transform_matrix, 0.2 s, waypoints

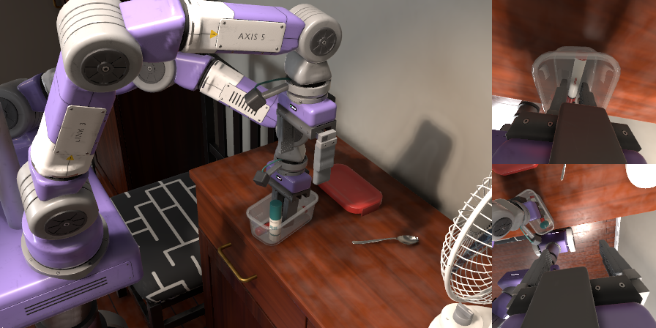R 407 -338 280, 0 0 -100, 0 -100 0, 94. L 468 -196 22, -13 -4 -99, 9 -100 3, 27. Camera -50 -945 801, 41 71 -57, 87 -50 -1
right matrix: 1.000 0.000 0.000 0.407 0.000 -1.000 0.000 -0.338 0.000 0.000 -1.000 0.280; gripper: 0.094
left matrix: 0.988 0.093 -0.127 0.468 0.089 -0.995 -0.037 -0.196 -0.130 0.025 -0.991 0.022; gripper: 0.027

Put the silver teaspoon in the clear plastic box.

right matrix: 1.000 -0.009 0.000 0.410 -0.009 -1.000 0.000 -0.338 0.000 0.000 -1.000 0.277
left matrix: 0.988 0.093 -0.126 0.468 0.088 -0.995 -0.037 -0.196 -0.129 0.026 -0.991 0.023
